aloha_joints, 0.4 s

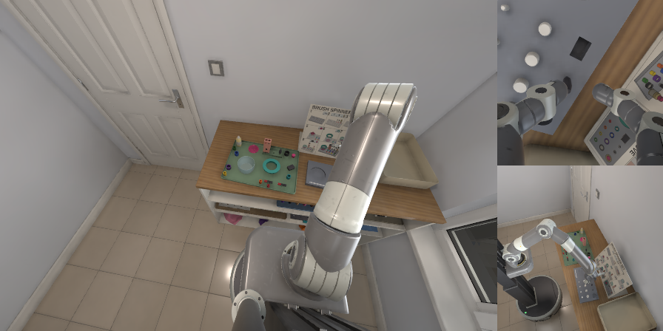R joints 13 47 -26 93 24 49 -88, 603 -308 966, 13 1 -99, 94 30 13, 27, tips 0 -26 176, 30 122 160, 0 24 178, -30 124 157. Torso joints 867. Base. Camera 11 165 1724, 56 7 -83, 13 -99 0
[0.226, 0.826, -0.454, 1.623, 0.410, 0.855, -1.534, 0.18, 0.000, -0.026, 0.176, 0.030, 0.122, 0.160, 0.000, 0.024, 0.178, -0.030, 0.124, 0.157, 0.867, 0.000, 0.000, 0.000]

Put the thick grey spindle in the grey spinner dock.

[0.052, 0.768, -0.478, 1.673, 0.359, 0.875, -1.401, 0.18, 0.000, -0.027, 0.176, 0.030, 0.125, 0.157, 0.000, 0.024, 0.178, -0.030, 0.124, 0.157, 0.867, 0.000, 0.000, 0.000]
